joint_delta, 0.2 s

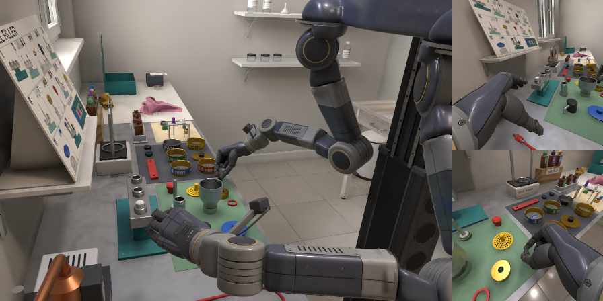R joints 34 -22 35 100 57 -55 -20, 261 -426 45, 45 32 -84, 58 -82 0, 0, tips 15 37 124, 16 58 125, 7 44 70, -10 41 61, -21 39 56. L joints 59 38 -83 82 104 -53 -43, 471 46 175, -13 -66 -74, -67 61 -42, 96, tips 15 12 123, 21 -106 124, 4 -106 125, -13 -107 122, -28 -104 102. Torso joints 648. Base. Camera 582 624 619, -28 -87 -40, -96 29 5

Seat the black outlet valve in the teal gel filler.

R494501474559451486577500t501516494i503484494m500500497r500500497l500500499 B500500500
